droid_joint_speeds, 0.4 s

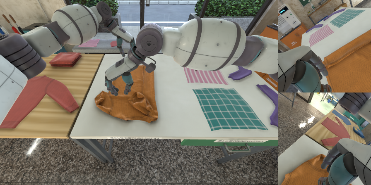R joints 120 36 -85 118 94 -57 -10, 575 85 915, 1 1 -100, 0 100 1, 24, tips 21 35 153, 29 80 155, 6 81 155. L joints 119 25 -80 54 115 -77 -65, 922 84 910, 0 -1 -100, 0 100 -1, 25, tips 22 -35 154, 30 -81 154, 6 -81 154. Torso joints 327. Base. Head 0 48. Camera 244 1 1275, 67 0 -74, 0 -100 0

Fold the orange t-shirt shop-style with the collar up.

[0.01, -0.01, 0.01, 0.00, 0.01, -0.01, 0.01, 0.79, 0.000, 0.000, 0.000, 0.000, 0.000, 0.000, 0.000, 0.000, 0.000, 0.01, 0.02, 0.00, 0.00, 0.02, -0.02, -0.01, 0.79, 0.000, 0.000, 0.000, 0.000, 0.000, 0.000, 0.000, 0.000, 0.000, -0.001, 0.000, 0.000, 0.000, 0.00, 0.00]
